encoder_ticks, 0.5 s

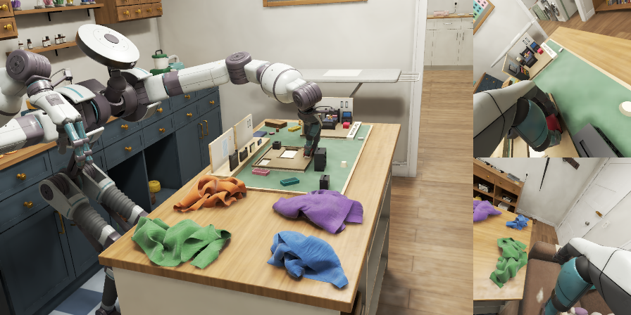R joints 132 99 -60 116 -97 92 -145, 523 -605 300, 1 1 -100, 93 -36 1, 119, tips 21 -14 152, 30 130 154, 6 130 155. L joints 139 26 -111 66 90 -106 125, 887 246 55, -16 -14 -98, 7 -99 13, 32, tips 22 -31 153, 33 -83 155, 9 -83 154. Torso joints 278. Base. Camera 1431 -1428 670, -43 83 -34, 90 44 -7
3555,3179,1363,3373,943,3099,403,119,21,-14,152,30,130,154,6,130,155,3631,2344,780,2794,3070,839,3474,32,22,-31,153,33,-83,155,9,-83,154,278,0,0,2048

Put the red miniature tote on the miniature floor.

3557,3178,1365,3372,943,3102,403,119,21,-14,152,30,130,154,6,130,155,3661,2353,737,2914,2991,869,3623,16,23,-43,151,32,-75,153,9,-78,153,276,0,0,2048
